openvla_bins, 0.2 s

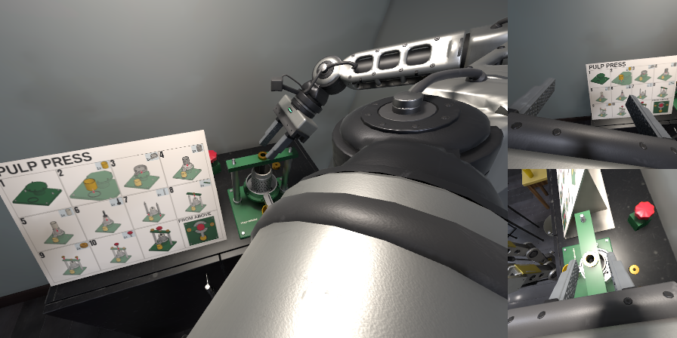R 36 -53 527, -59 66 46, -28 -70 65, 44. L -404 88 99, -26 -38 89, 94 10 31, 110. Base. Head -57 47. Camera 556, 0 -68 -73

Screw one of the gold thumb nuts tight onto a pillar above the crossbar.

136 102 139 135 140 113 125 128 128 128 128 128 128 255 128 128 128 128 128
